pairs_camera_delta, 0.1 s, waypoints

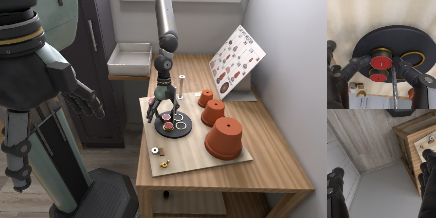R -159 44 308, -2 76 64, 30 -61 73, 126, tips 0 -75 145, 23 74 147, 0 74 147, -23 74 147. L 11 30 898, 5 92 40, 97 -13 19, 33, tips 0 26 145, 23 -79 144, 0 -24 146, -23 -79 144. Base. Camera 642, 1 -77 -64

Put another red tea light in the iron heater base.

R: position x=+0 y=-1 z=+0 rotation rx=-0.1 ry=+0.1 rz=-0.1 thumb thumb_x=+0 thumb_y=+0 thumb_z=+0 index index_x=+0 index_y=+0 index_z=+0 middle middle_x=+0 middle_y=+0 middle_z=+0 | L: position x=+0 y=-1 z=+0 grip=-14 thumb thumb_x=+0 thumb_y=-2 thumb_z=+0 index index_x=+0 index_y=+0 index_z=+1 middle middle_x=+0 middle_y=+3 middle_z=-1 ring ring_x=+0 ring_y=+0 ring_z=+0 | base forward=+0 left=+0 turn_left=+0.0
